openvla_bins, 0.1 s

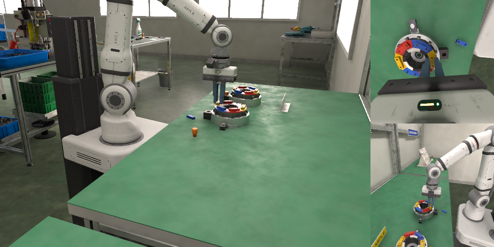R 120 -84 1130, -1 94 35, -93 -14 35, 11. Base. Camera 389, 1 -94 -35

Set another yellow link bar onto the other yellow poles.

128 129 129 128 128 128 0 128 128 128
